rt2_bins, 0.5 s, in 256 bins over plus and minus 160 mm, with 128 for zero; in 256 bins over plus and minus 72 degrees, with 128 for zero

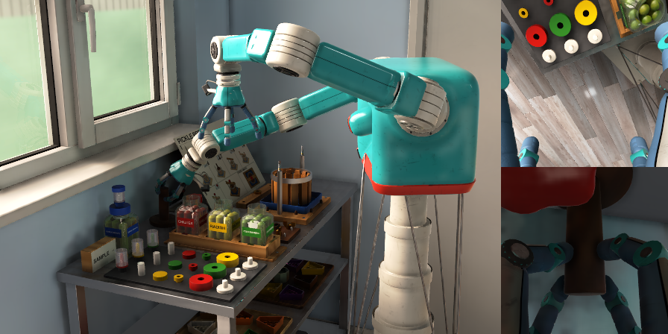R 719 -244 103, 65 -10 -75, 63 62 46, 30, tips 0 -21 121, 23 0 122, 0 22 122, -22 0 122. L 479 104 369, 0 0 -100, 0 -100 0, 126, tips 0 73 123, 73 0 123, 0 -73 123, -73 0 123. Base. Camera 346 1711 732, 5 -96 -27, -100 -5 -1

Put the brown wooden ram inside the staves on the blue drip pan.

0 114 130 143 128 128 128 230 128 127 129 129 128 129 128 129 129 127 128 129 128 128 128 128 128 128 0 128 128 128 128 128 128 128 128 128 128 128 128 128 128 128
